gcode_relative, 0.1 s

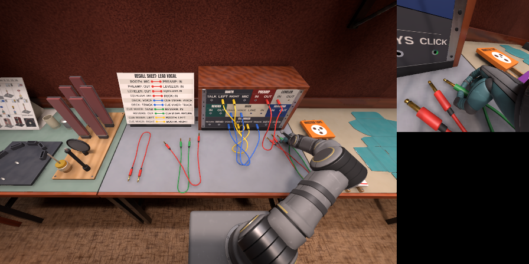R 577 -327 -2, 37 29 -88, 59 -80 -1, 2, tips 15 28 89, 15 47 91, 5 38 53. Base. Head 0 49. Camera 17 158 709, 66 0 -75, 0 -100 0

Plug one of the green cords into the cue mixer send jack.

G91 G1 X0.3 Y0.7 Z0.3 A2.0 B-2.8 C-0.3 S0.0
